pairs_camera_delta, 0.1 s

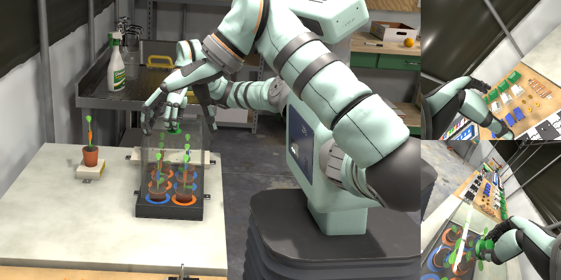R -95 -42 1290, -7 92 39, -37 34 -87, 17, tips 12 23 104, 17 52 105, 3 54 105. L -45 -19 719, -6 91 40, 99 1 14, 81, tips 13 10 103, 18 -89 104, 3 -90 105. Base. Camera 704, 7 -92 -40

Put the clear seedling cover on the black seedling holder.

R: position x=+1 y=+3 z=+1 rotation rx=+0.4 ry=+0.7 rz=+0.7 grip=-15 thumb thumb_x=+2 thumb_y=+24 thumb_z=-9 index index_x=-1 index_y=-15 index_z=-6 middle middle_x=+1 middle_y=-11 middle_z=-5 | L: position x=+0 y=+0 z=+0 rotation rx=+0.0 ry=+0.0 rz=-0.1 | base forward=+0 left=+0 turn_left=+0.0
